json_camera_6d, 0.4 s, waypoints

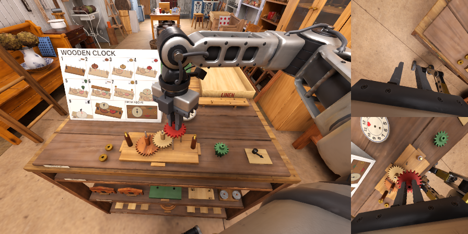R -2 20 398, 0 71 71, 79 43 -43, 15. L -505 119 277, 0 71 71, 91 -30 30, 32. Base. Head -23 45. Camera 470, 0 -71 -71
{"right": {"position": [-0.002, 0.020, 0.398], "rotation": [0.609, -0.562, 0.561, 0.794, 0.429, -0.432], "gripper": 0.015}, "left": {"position": [-0.505, 0.119, 0.277], "rotation": [-0.422, -0.641, 0.641, 0.906, -0.300, 0.297], "gripper": 0.032}, "base": [0.000, 0.000, 0.000], "head": [-0.397, 0.784]}

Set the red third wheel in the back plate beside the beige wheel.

{"right": {"position": [-0.009, 0.032, 0.407], "rotation": [0.609, -0.559, 0.564, 0.794, 0.433, -0.428], "gripper": 0.001}, "left": {"position": [-0.504, 0.120, 0.278], "rotation": [-0.422, -0.641, 0.641, 0.907, -0.300, 0.297], "gripper": 0.032}, "base": [0.000, 0.000, 0.000], "head": [-0.394, 0.785]}
